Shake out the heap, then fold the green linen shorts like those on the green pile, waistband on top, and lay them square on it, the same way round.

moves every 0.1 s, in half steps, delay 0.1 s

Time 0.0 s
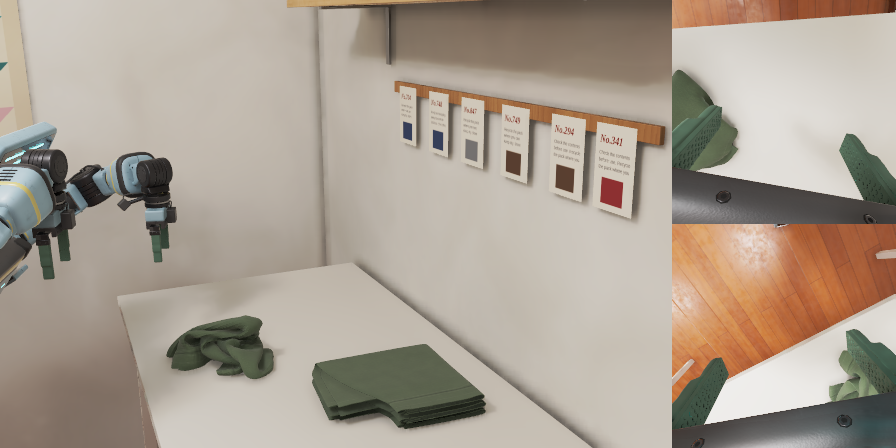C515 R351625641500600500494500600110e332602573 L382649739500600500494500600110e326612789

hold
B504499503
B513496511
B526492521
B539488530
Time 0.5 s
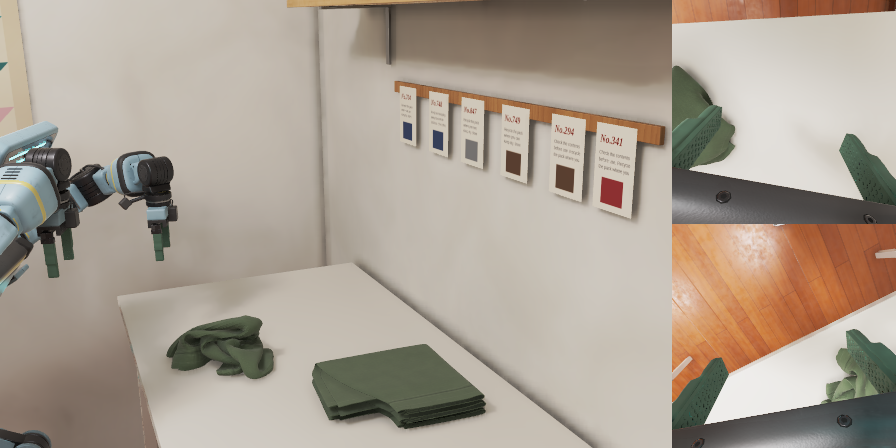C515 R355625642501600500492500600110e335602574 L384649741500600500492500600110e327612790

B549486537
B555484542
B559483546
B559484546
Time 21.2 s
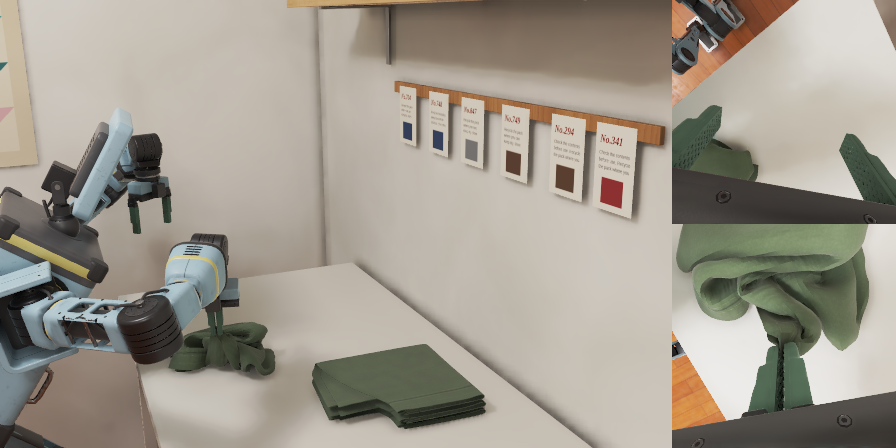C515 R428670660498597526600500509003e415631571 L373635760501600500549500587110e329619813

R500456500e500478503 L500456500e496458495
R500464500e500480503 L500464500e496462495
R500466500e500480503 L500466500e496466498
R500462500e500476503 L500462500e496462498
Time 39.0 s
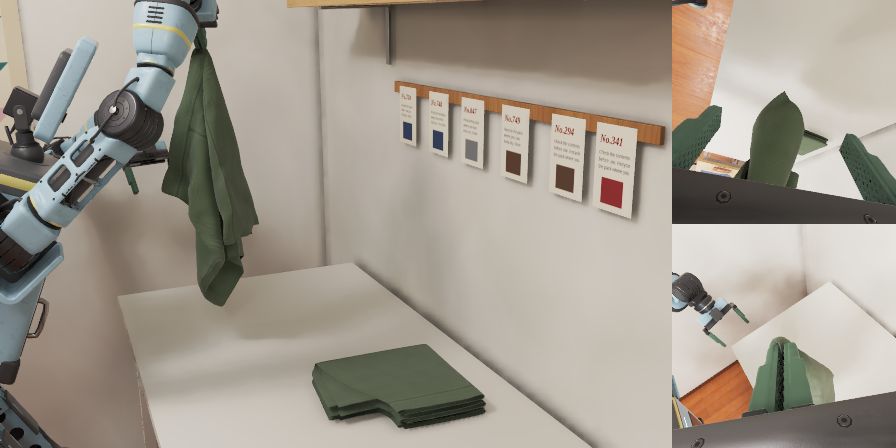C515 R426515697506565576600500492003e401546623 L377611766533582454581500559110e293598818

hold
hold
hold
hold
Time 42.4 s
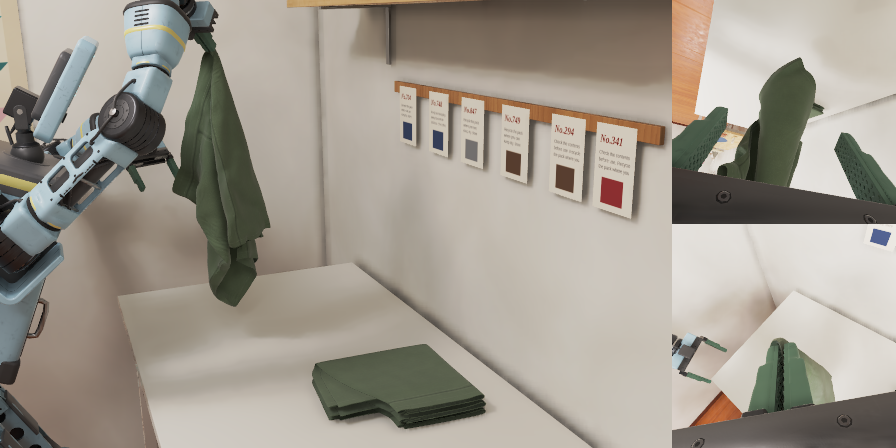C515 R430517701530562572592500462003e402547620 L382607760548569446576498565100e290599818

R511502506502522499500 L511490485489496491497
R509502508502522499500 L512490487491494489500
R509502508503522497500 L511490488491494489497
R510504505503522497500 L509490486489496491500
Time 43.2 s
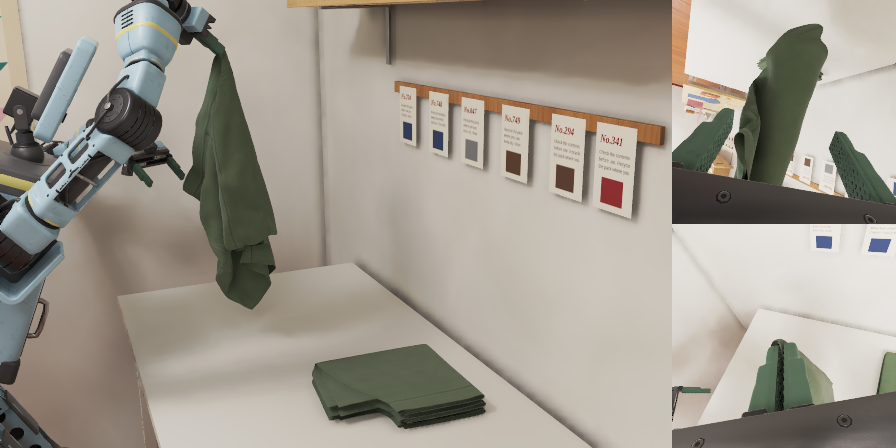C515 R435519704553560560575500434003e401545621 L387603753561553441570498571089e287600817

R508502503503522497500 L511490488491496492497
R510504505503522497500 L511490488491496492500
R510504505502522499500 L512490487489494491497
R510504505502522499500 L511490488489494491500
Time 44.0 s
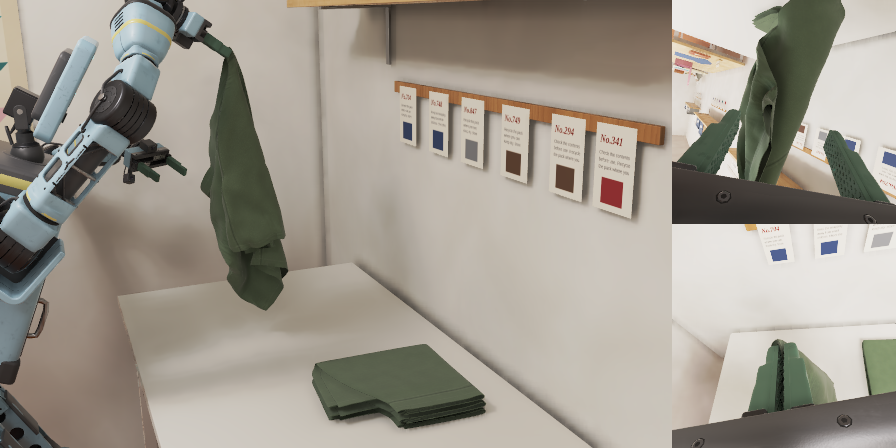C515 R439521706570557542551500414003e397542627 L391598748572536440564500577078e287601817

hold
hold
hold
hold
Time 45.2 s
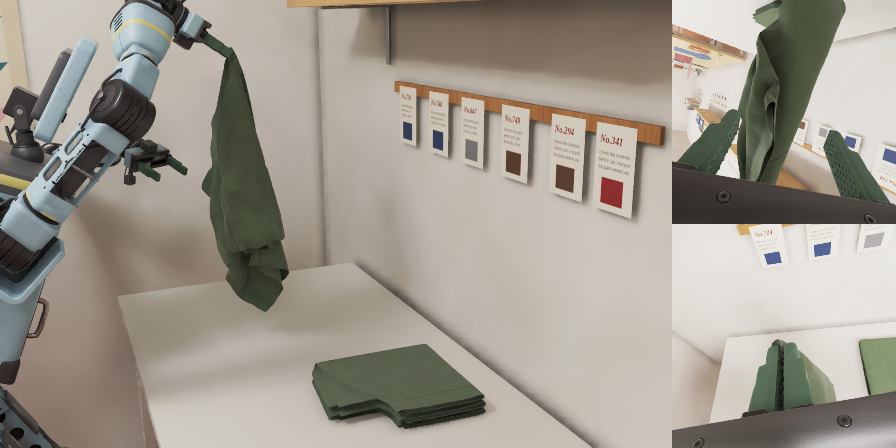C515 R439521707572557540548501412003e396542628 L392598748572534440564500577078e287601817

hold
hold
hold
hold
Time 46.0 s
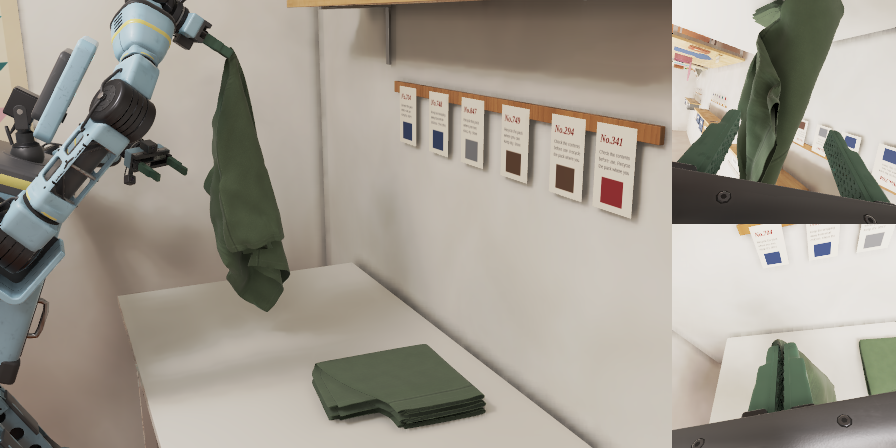C515 R439521707572557540548501412003e396542628 L392598748572534440564500577078e287601817

hold
hold
hold
hold
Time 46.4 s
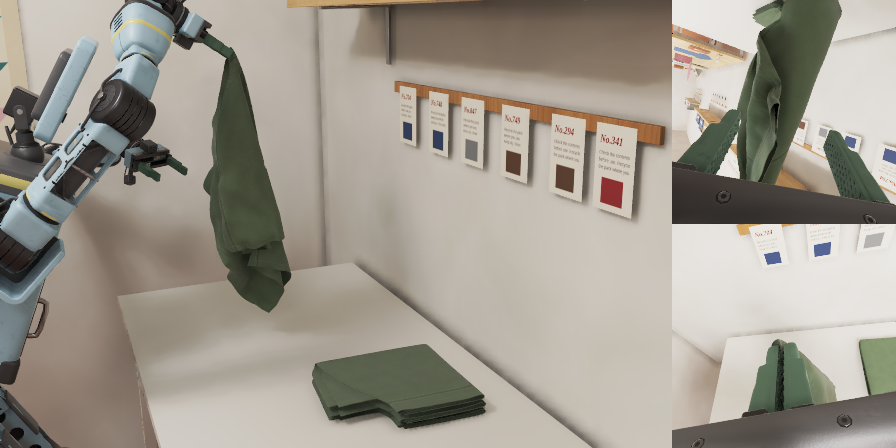C515 R439521707572557540548501412003e396542628 L392598748572534440564500577078e287601817

hold
hold
hold
hold
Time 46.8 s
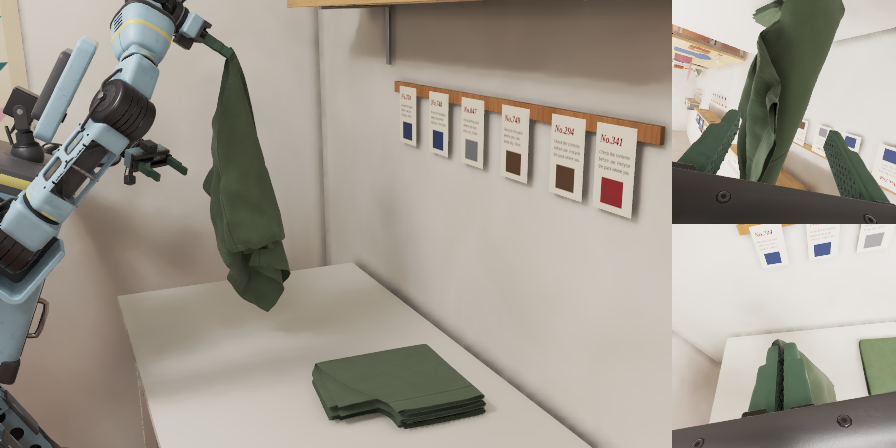C515 R439521707572557540548501412003e396542628 L392598748572534440564500577078e287601817

hold
hold
hold
L509500489497500497496
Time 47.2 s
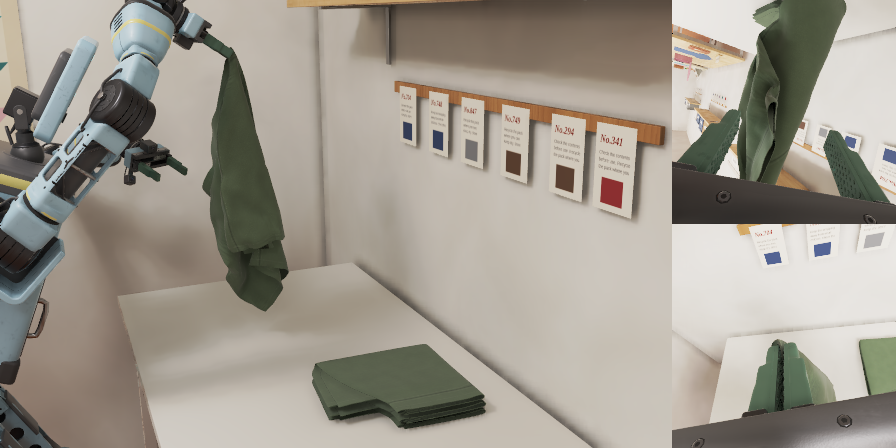C515 R439521707572557540548501412003e396542628 L392598748572534440564500577078e287601817

L520504477496498495491
L532508464493498492500
L541508456491500489494
L543508452491500489500e561508500
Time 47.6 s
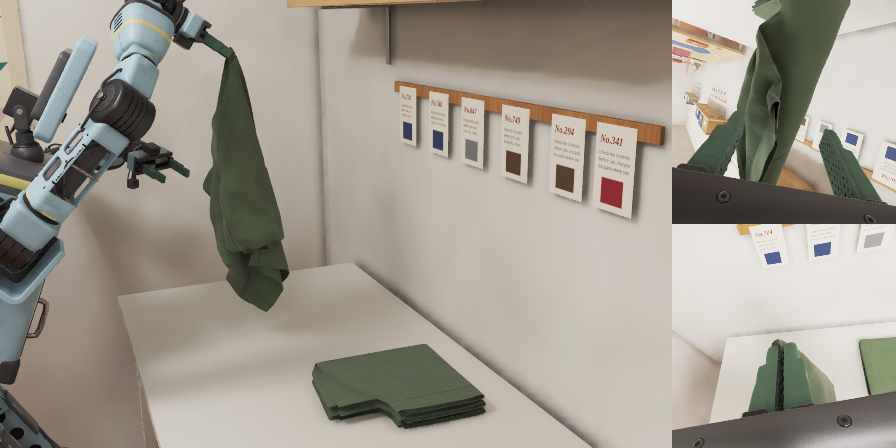C515 R439521707572557540548500412003e396542628 L396599743574529439563500577069e293602818

L541508453491498489497e563510496
L532504461492498491500e550512496
L523504472493500492500
L512502487
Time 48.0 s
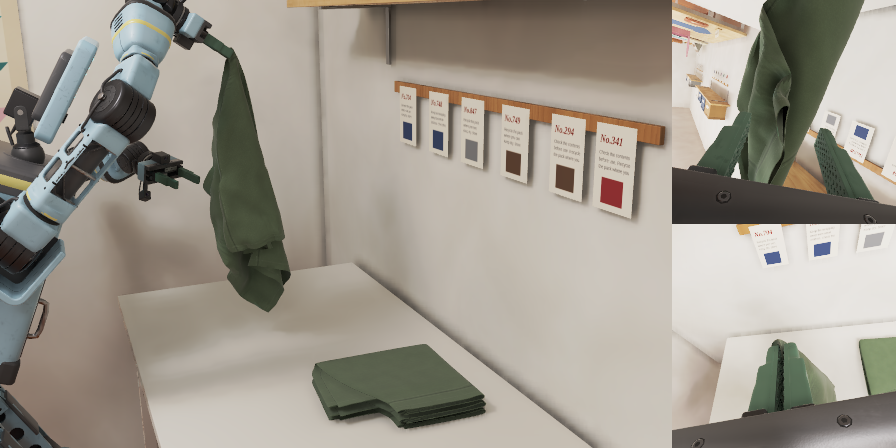C515 R440521706572557540548501412003e396542628 L404601733576520438563500578060e305605817

hold
hold
hold
hold
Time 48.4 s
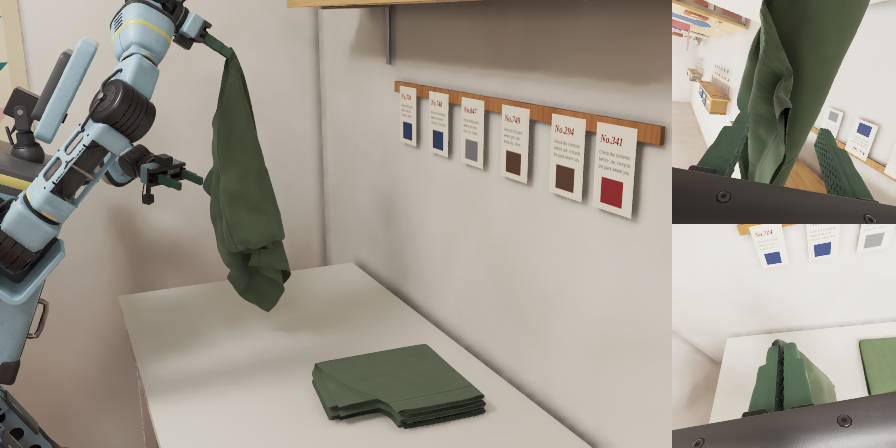C515 R439521707572557540548501412003e396542628 L406601732576517438563500577060e308606817

hold
hold
hold
hold
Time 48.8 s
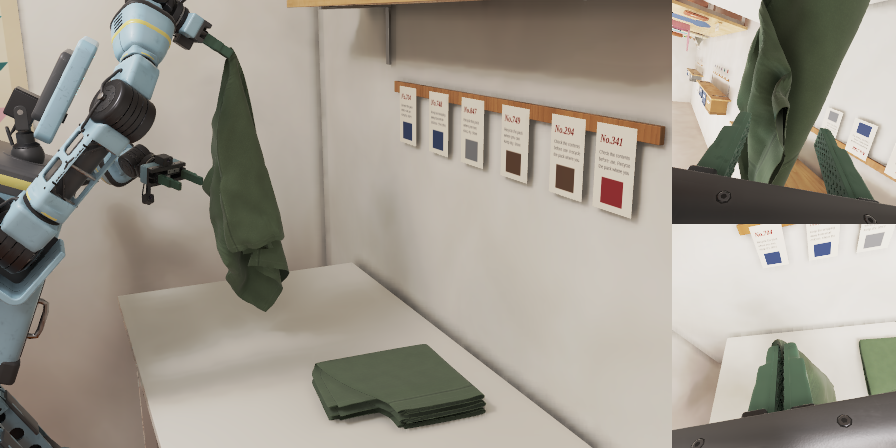C515 R439521707572557540548501412003e396542628 L406601732576517438563500577060e308606817

hold
L508500493500502500500
L514500485500504500495
L521500476500508500500
L527498471500512500495
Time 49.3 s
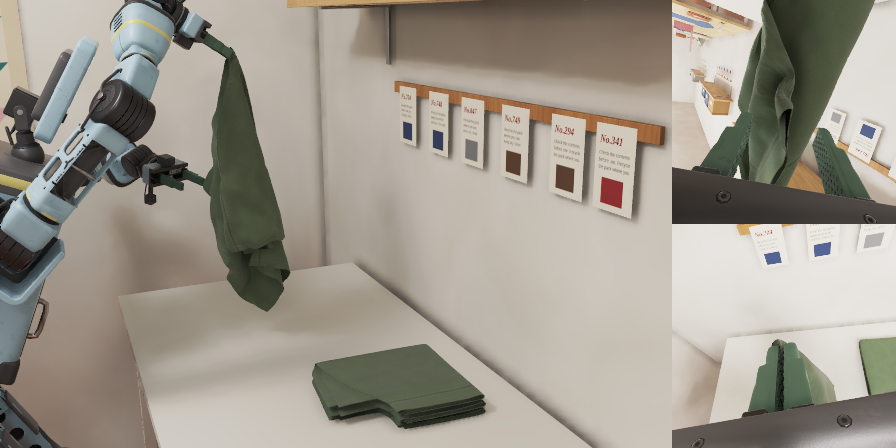C515 R439521707572557540548501412003e396542628 L408601729575517436565500576055e310606816

L532498469500512500500
L532498469500510500496
L529498469500512500500
L527498471500512500500
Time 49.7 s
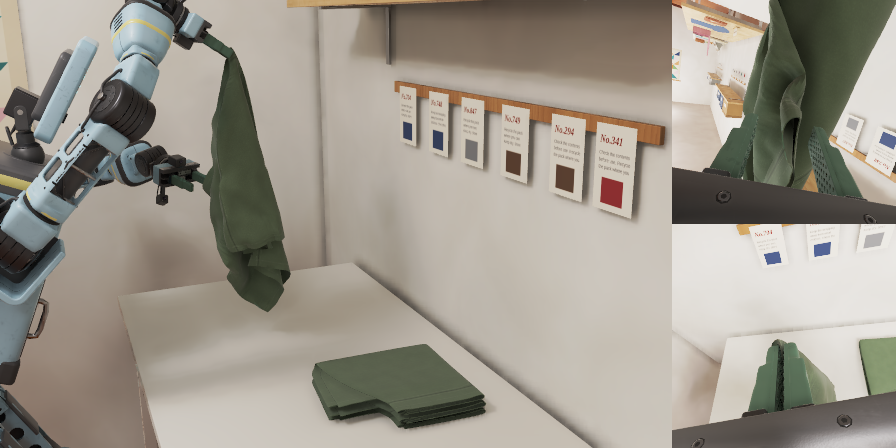C515 R439521707572557540548501412003e396542628 L415600723569517430572500570048e321606814

L524500476500508500500
L517500483500506500500
L508500491
hold
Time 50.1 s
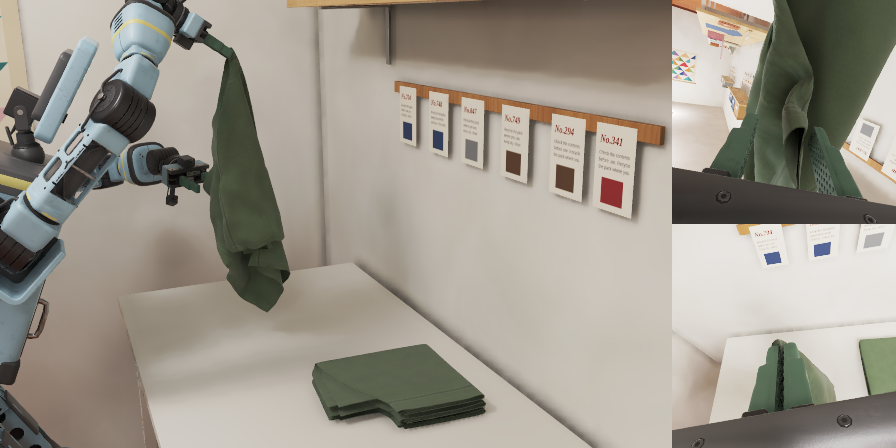C515 R440521707572557540548501412003e396542628 L419600718564517425576500565048e329607811

hold
hold
hold
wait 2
L500498500500500500460
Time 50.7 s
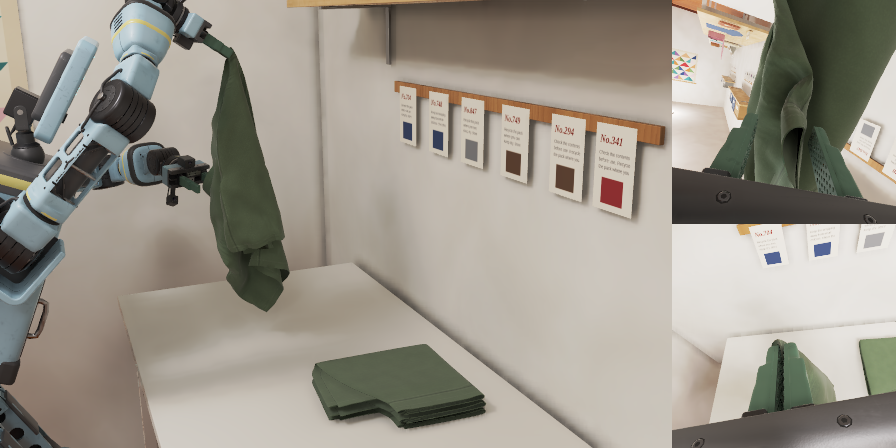C515 R439521707572557540548501412003e396542628 L420600718564517425576500565048e329607811

L500498500500500500460e498492501
L500500500502500499460
hold
L500500500500500500500
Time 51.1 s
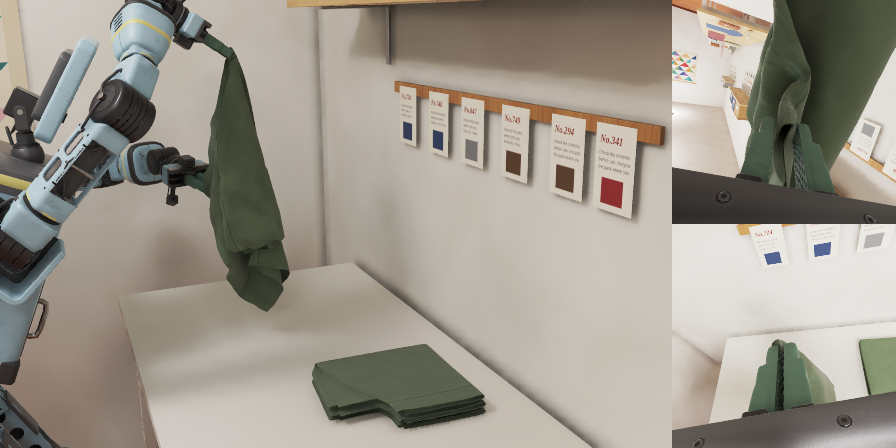C515 R439521707572557540548501412003e396542628 L420600718564518425576500565012e329606811

hold
hold
hold
hold
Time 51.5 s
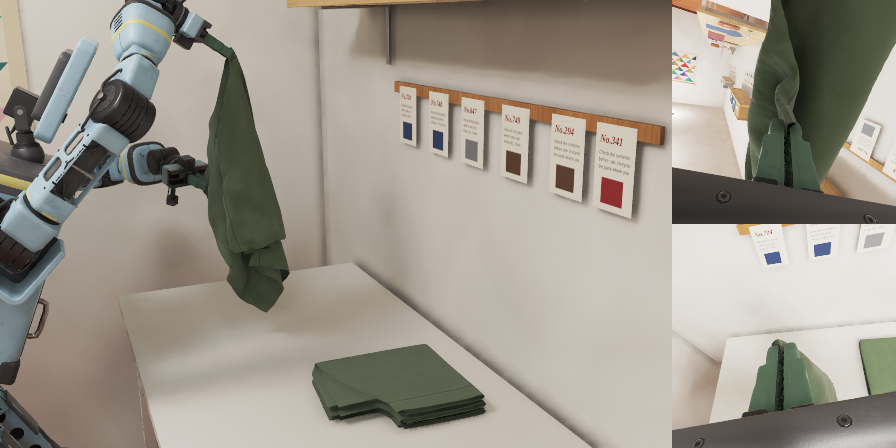C515 R439521707572557540548501412003e396542628 L420600718564518425576500565003e329606811

hold
hold
hold
hold
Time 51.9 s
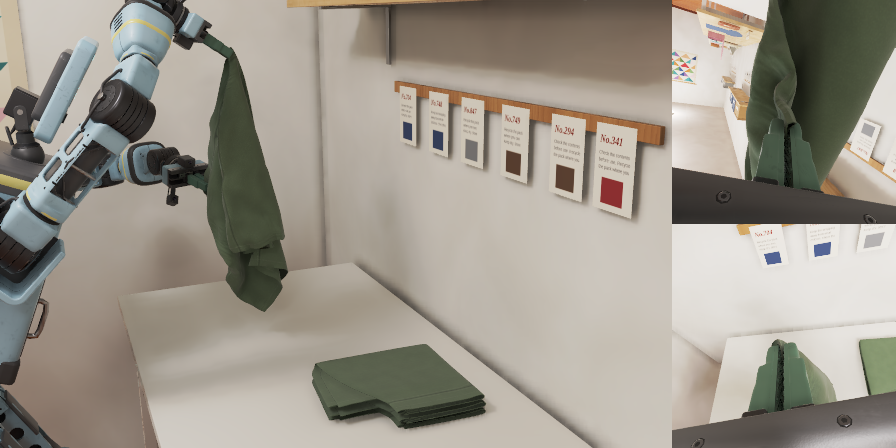C515 R439521707572557540548501412003e396542628 L420600718564518425576500565003e329606811

hold
hold
hold
hold
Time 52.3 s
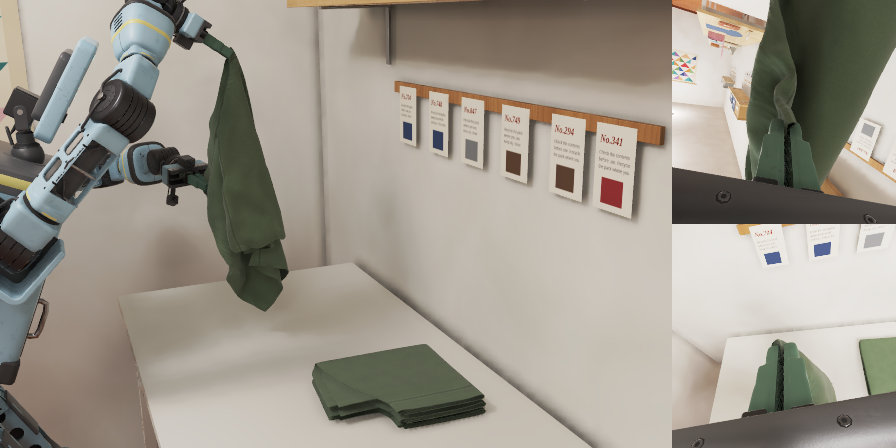C515 R439521707572557540548501412003e396542628 L420600718564518425576500565003e329606811

hold
hold
hold
hold
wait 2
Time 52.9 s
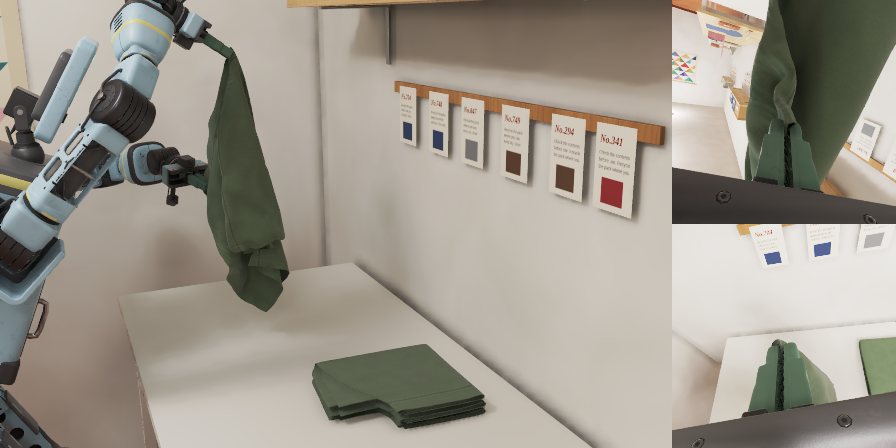C515 R439521707572557540548501412003e396542628 L420600718564518425576500565003e329606811

hold
hold
hold
hold
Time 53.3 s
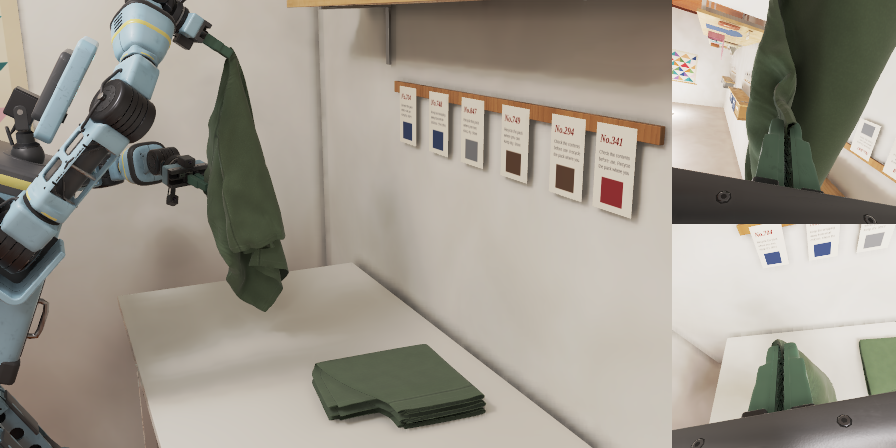C515 R439521707572557540548501412003e396542628 L420600718564518425576500565003e329606811

hold
R499504493498494501500 L495488507503502503500
R497512484497486503500 L492476515507504505500
R496518477497478505500 L487462522511504509500
R496524471497474505500 L486454526513506512500
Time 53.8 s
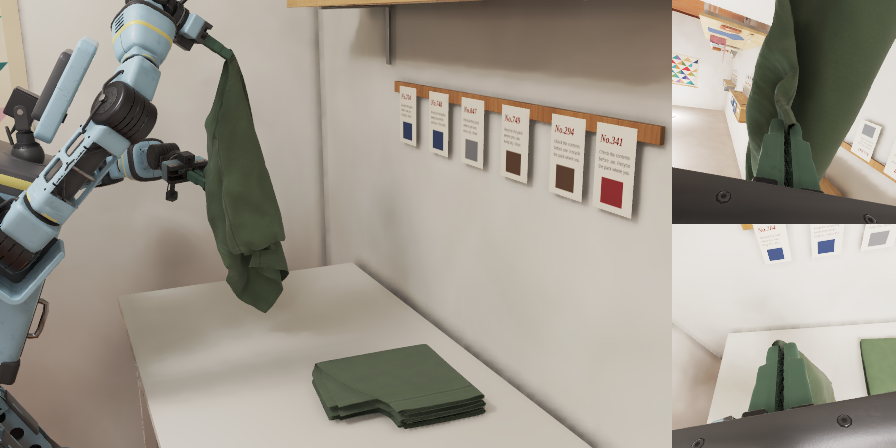C515 R439522705569558543552500415003e398543625 L419598720563520425577500564003e328605811

R495524470495472507500 L483450529516508512500
R493526471495470507500 L481450527516508512500
R492526473495470507500 L481452527515508511500
R492524470494470505500 L483454529515508511500
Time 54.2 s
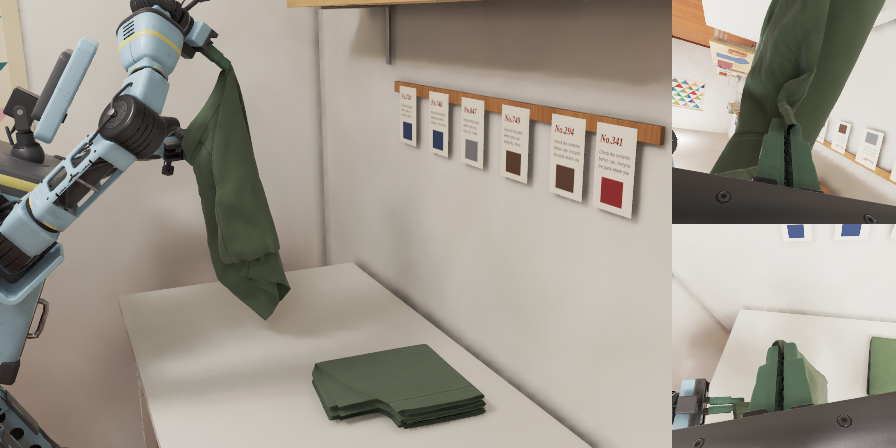C515 R438528699556563554569500428003e404549616 L415587725557534425580500560003e328598811

R491524471494470505500 L484456527515508511500e505458493
R492524473494470505500 L483458526515508511500
R492524473493470504500 L483460526515508511500
R490524474493470504500 L483462526515508508500
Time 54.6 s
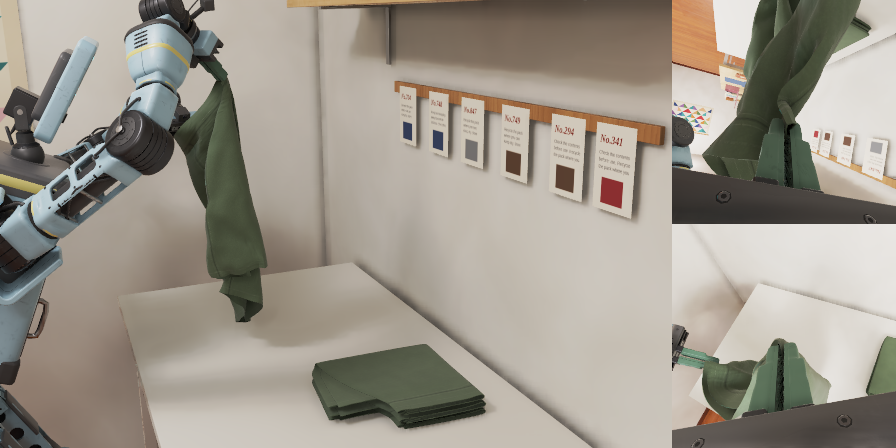C515 R436533693541567562583500445003e408555609 L411578732549547427583500555003e329590810

R490524474494472502500 L483464526515508508500
R490524474494472502500 L483464526514508509500
R488522474493470504500 L484466524514506509500
R489522475493470504500 L483468523515506508500
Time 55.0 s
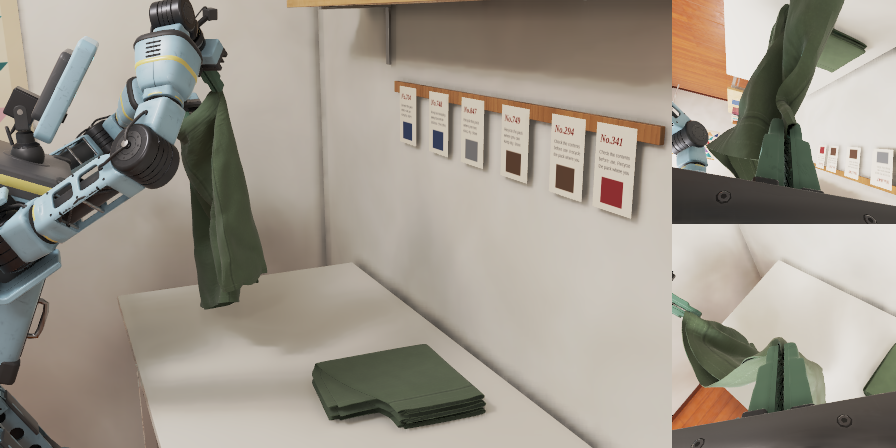C515 R434539687525571566593500464003e411561605 L408570737540559430587500550003e331583807

R489524475493470501500 L483468523514508507500
R489522475493470501500 L483470523514508507500
R488522474493472501500 L483472523514508507500
R488522474493472501500e500506482 L483472523514508507500
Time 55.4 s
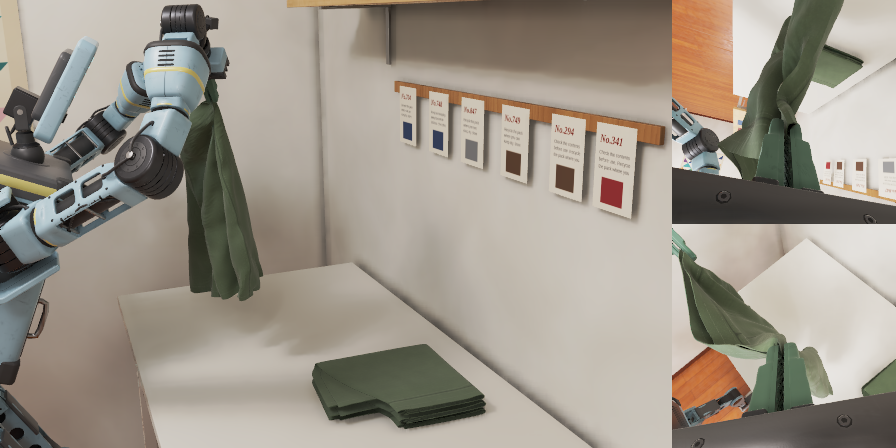C515 R432544681509575566599500487003e413565602 L404563743533568435589500545003e334576804

R489522475493470501500e497500481 L483474520514508507500
R489520475492470499500e494498481 L483474520514508507500
R489522475492470499500e495496486 L484476522514508507500
R487520477493472501500e495496486 L483478520512508505500
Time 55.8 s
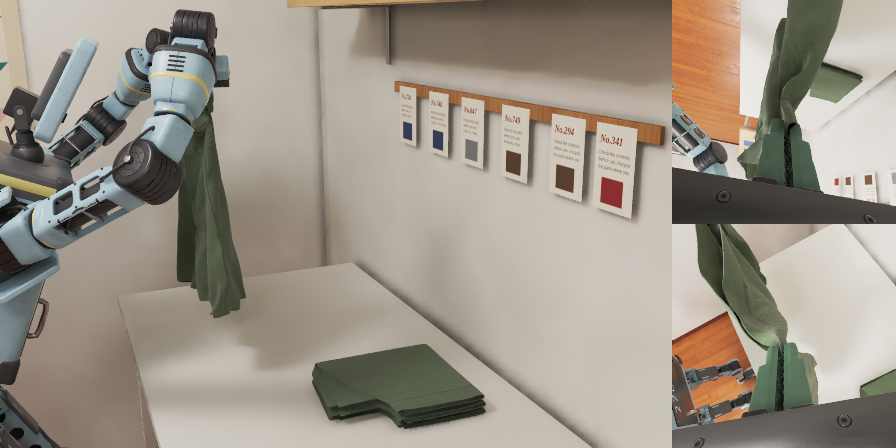C515 R429549676495579561600500509003e413566598 L400557747526576441592500540003e335570800

R491516481493478501500e495500488 L486484515511506504500
R494510487494484500500e496494495 L491488511507504502500
R496506493497490500500 L495496507
L498498504501500502500
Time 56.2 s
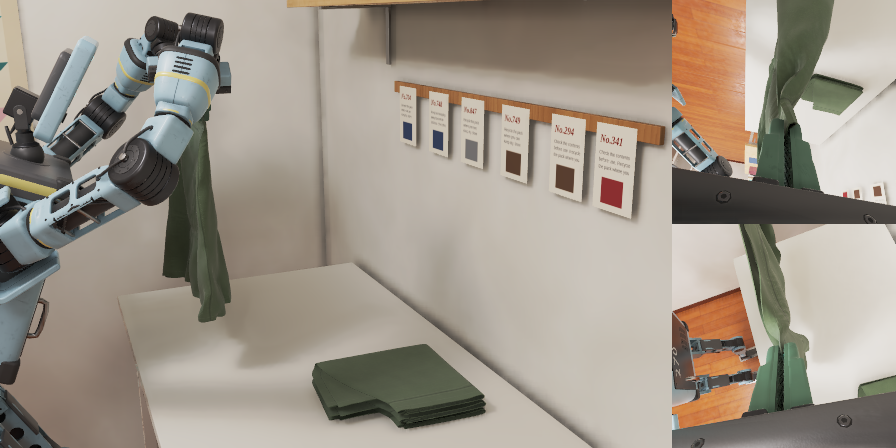C515 R427553672485582556597501526003e412566596 L397553751521581446594500535003e336565797

hold
hold
hold
hold
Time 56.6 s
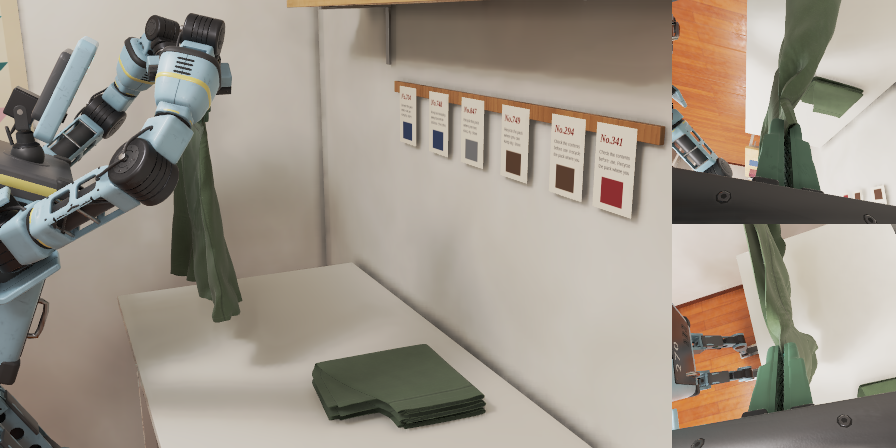C515 R427553671484582555596501528003e412566596 L397553751520582447594500535003e337565797

hold
hold
hold
hold
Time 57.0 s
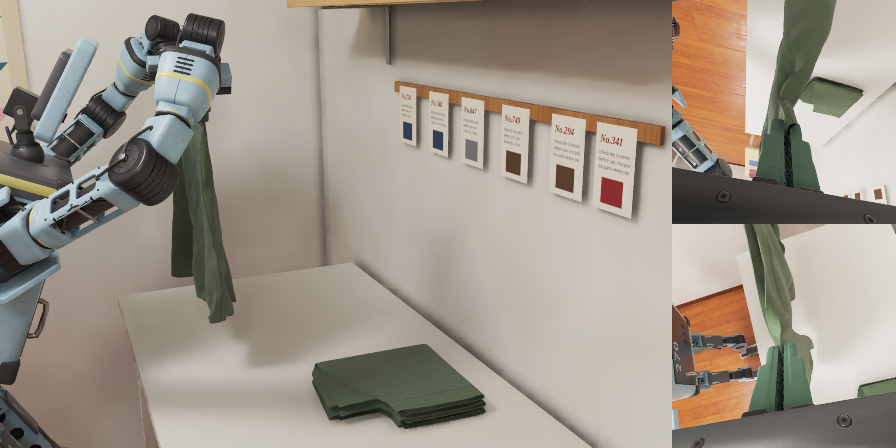C515 R427553671484582555596501528003e412566596 L397553751520582447594500535003e337565797

hold
hold
hold
hold
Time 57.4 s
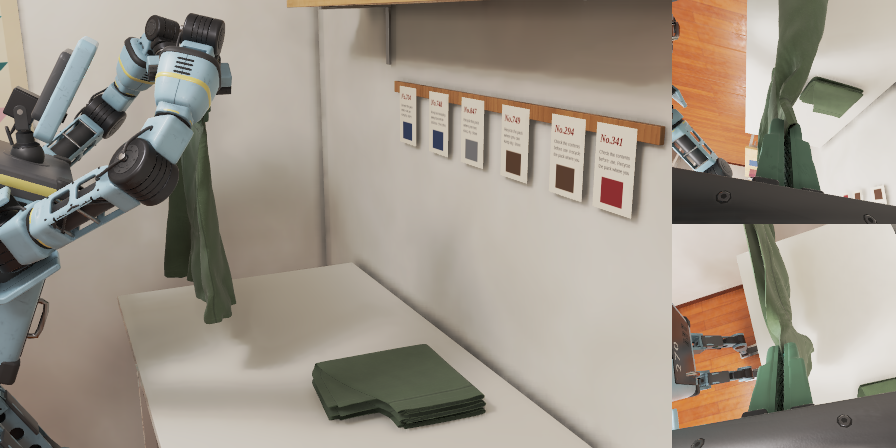C515 R427553671484582555596501528003e412566596 L397553751520582447594500535003e337565797

hold
hold
hold
hold
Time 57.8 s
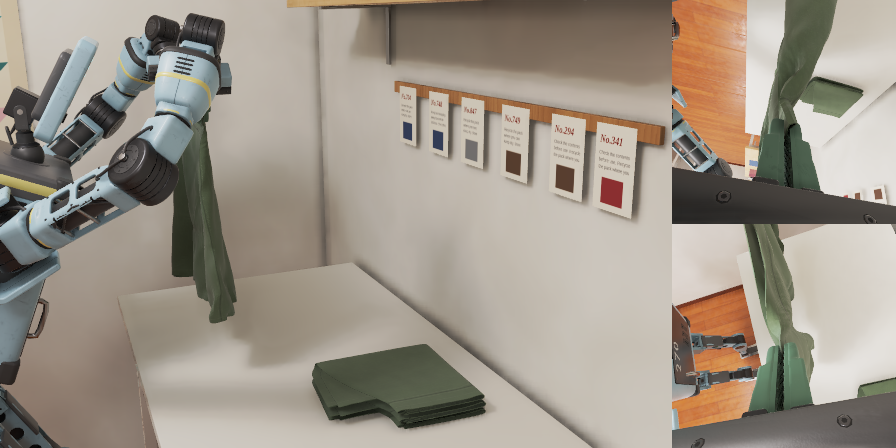C515 R427553671484582555596501528003e412566596 L397553751520582447594500535003e337565797

hold
hold
hold
hold
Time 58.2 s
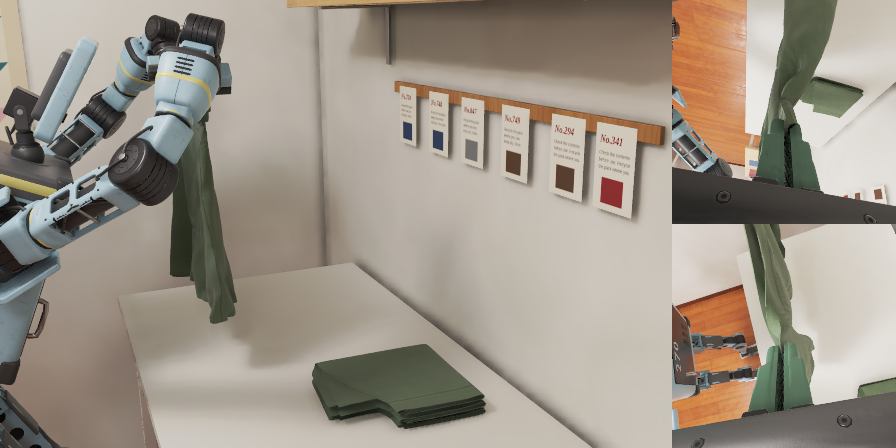C515 R427553671484582555596501528003e412566596 L397553751520582447594500535003e337565797

hold
hold
hold
hold
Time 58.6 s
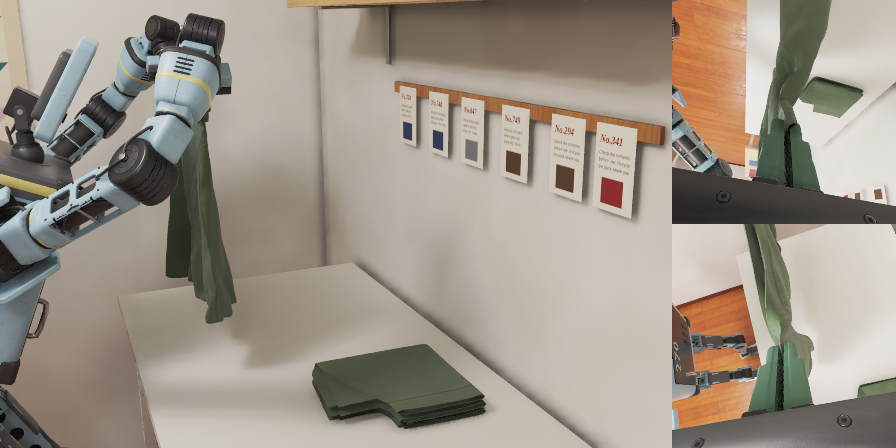C515 R427553671484582555596501528003e412566596 L397553751520582447594500535003e337565797

hold
hold
hold
hold
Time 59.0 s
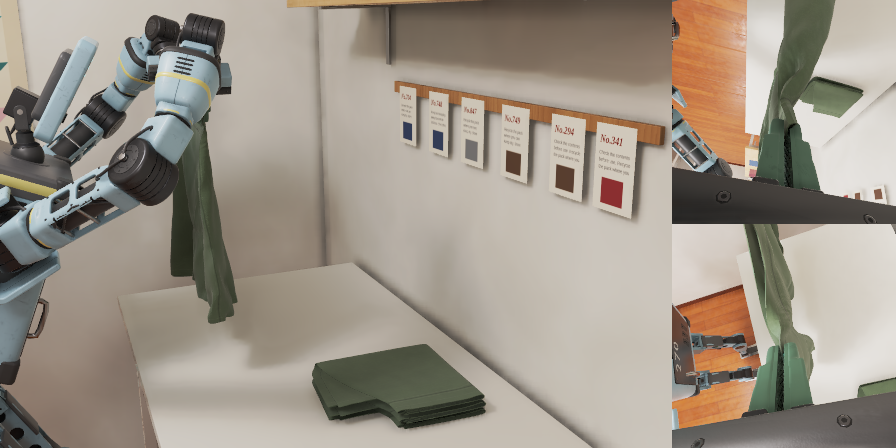C515 R427553671484582555596501528003e412566596 L397553751520582447594500535003e337565797

hold
hold
hold
hold
